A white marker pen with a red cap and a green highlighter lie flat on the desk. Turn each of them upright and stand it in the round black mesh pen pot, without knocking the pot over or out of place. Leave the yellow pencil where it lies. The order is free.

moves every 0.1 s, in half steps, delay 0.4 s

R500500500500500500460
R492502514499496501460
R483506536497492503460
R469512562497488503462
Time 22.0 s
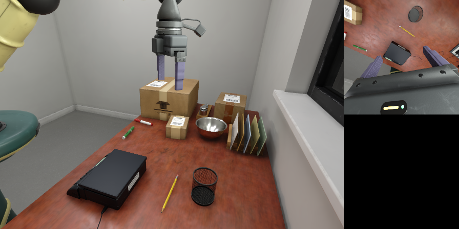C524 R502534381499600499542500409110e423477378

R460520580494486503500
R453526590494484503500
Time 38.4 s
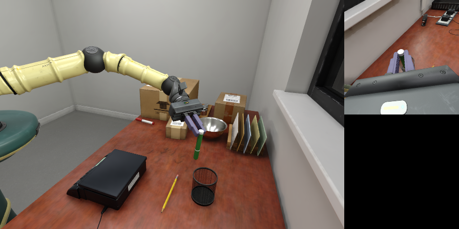C524 R528573372540543419410500455015e430524432

R512550473
R501570499
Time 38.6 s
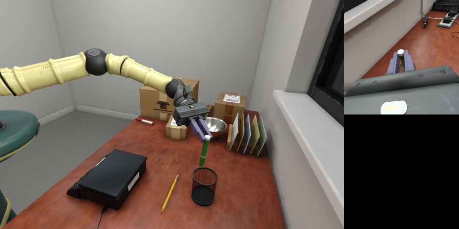C524 R532573364540543419410500456015e433525427

R496582510
R495582509
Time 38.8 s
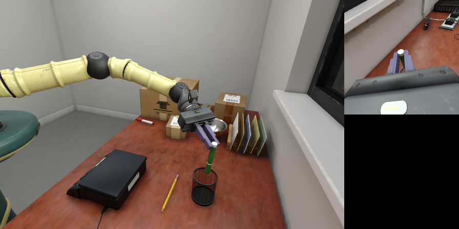C524 R535575358540543419410500456015e437527422

R496572507
R497558509
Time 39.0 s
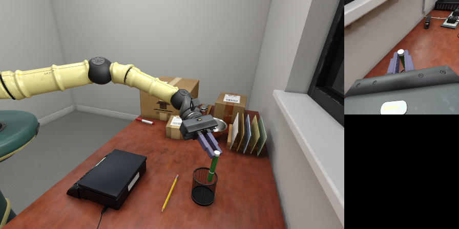C524 R536582356540543419410500456015e439531419

R496538507
R497522503
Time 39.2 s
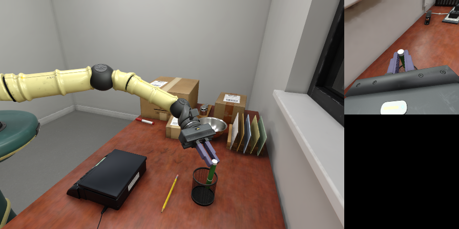C524 R536591357540542419410500456015e439538419

R499508504
hold
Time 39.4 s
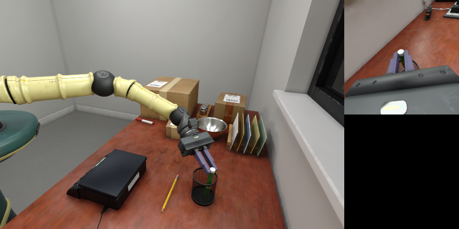C524 R535598358540542419410500456015e440544419

hold
R500500500
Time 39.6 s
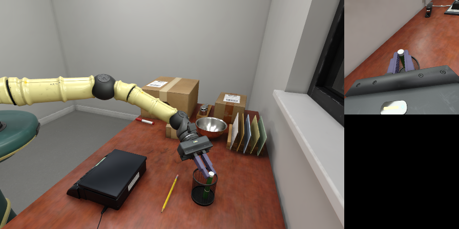C524 R535602358540542419410500456015e440547419

R500500500500500500516
hold
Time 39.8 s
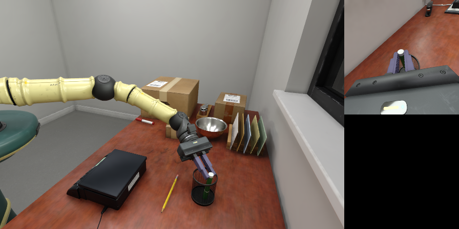C524 R535602359540542419410500456015e440548419

hold
hold
hold
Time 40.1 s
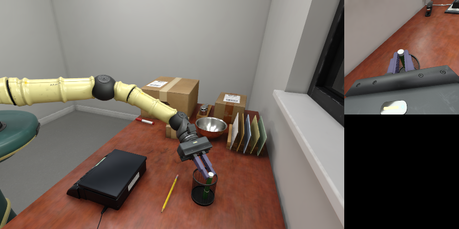C524 R535602359540543419410500456015e440548419

hold
R493484513501498501500
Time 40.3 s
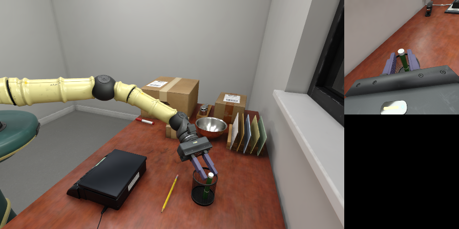C524 R535603359540543419410500456031e440548419

R485470530503498503500
R476460552509496505500
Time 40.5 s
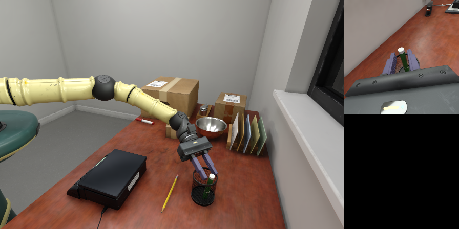C524 R535603359540542419410500456031e440548419

R469462567514492511500
R464464585519488515500
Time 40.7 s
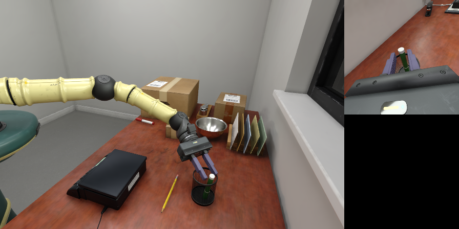C524 R535603359540542419410500456031e440548419

R459470596522488518511
R456478602523488519500
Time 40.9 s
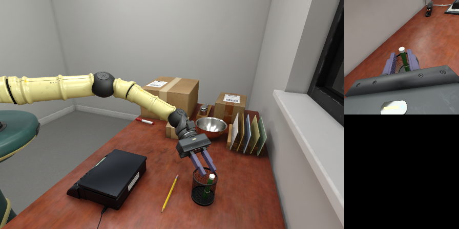C524 R534599362541544420411500455031e438544423

R455484603526488519500
R453490605526486519500
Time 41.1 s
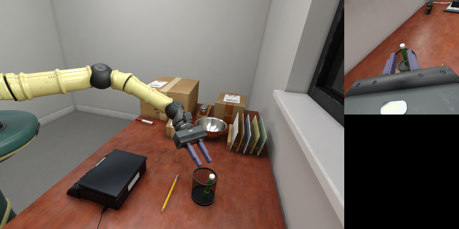C524 R531595369541549423412499452031e435536427

R456496607523486519500
R456500610523486519500
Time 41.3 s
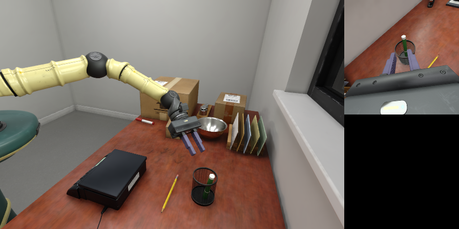C524 R526592380542558430415497447039e431526431

R455502609523486519500
R455504609526488519500
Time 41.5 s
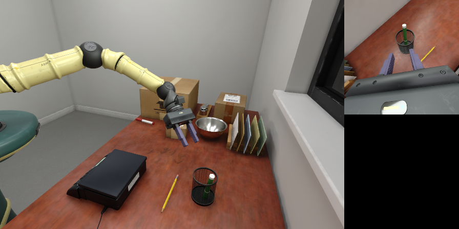C524 R521591390540567437418497443042e427517432

R456508607526488519500
R455510606523486519500
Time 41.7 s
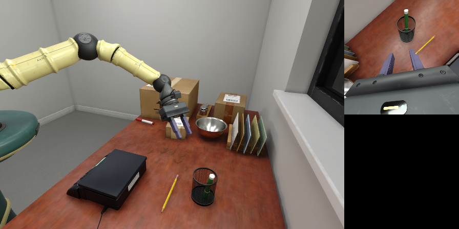C524 R516590402538575446421496439042e423511433

R455512606523486519500
R455514606526486519500
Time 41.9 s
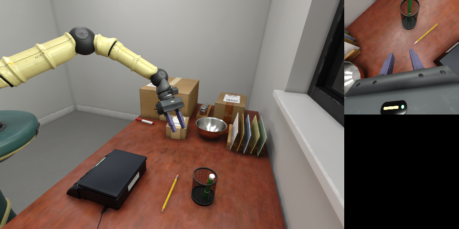C524 R511590414536581454425496434042e421506433

R455518603526486519500
R453522605523486519500
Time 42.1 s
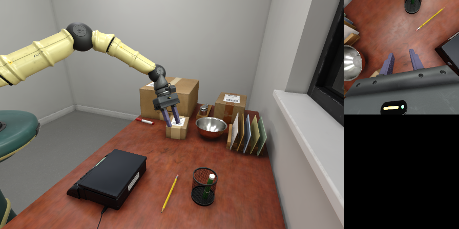C524 R507591426532588464428497430042e419503433

R455526606523488519500
R455528606523488519500
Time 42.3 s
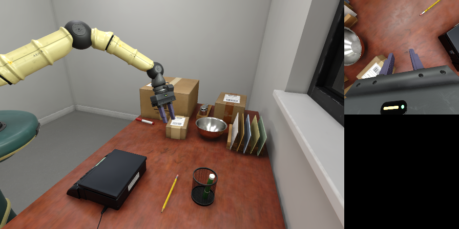C524 R502593438527592473432498426042e419502433

R456530602525486518500
R455536600526486519500
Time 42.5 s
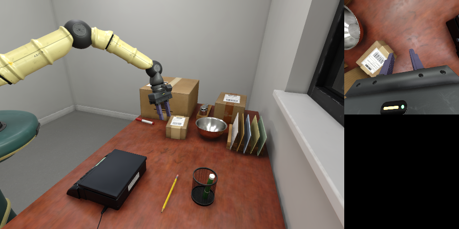C524 R495595452520597486437501422042e419503433

R456542599526486519500
R459554593525486518500
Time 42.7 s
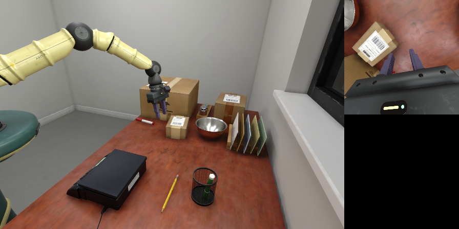C524 R492597461515599492440503420042e420504434

R463562583525486518500
R473558560520488516500
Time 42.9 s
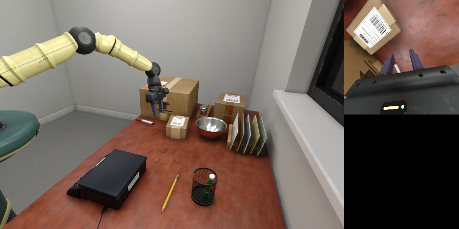C524 R487600472509600501444506418042e421508434

R484548534516492512500
R493528513510496507500
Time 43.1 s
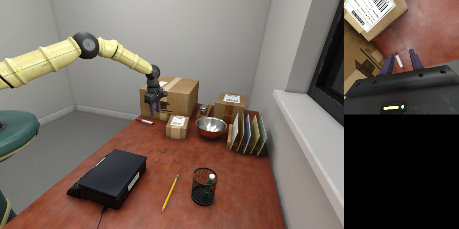C524 R482605483501599511447510415042e423513435

R497510503
hold
